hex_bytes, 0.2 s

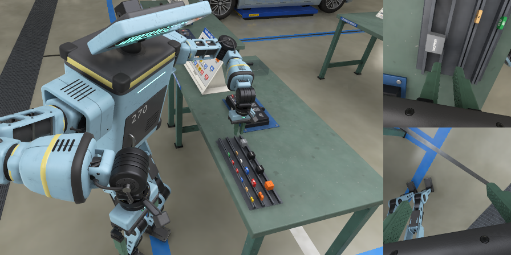R -102 620 361, 0 100 0, -47 0 -88, 110. L 259 864 1024, 0 100 0, -97 0 -26, 19. Base. Camera 952, 2 64 77, 100 -4 0

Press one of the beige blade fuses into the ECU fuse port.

800800800800800800000A028CE866800800800D39800800800
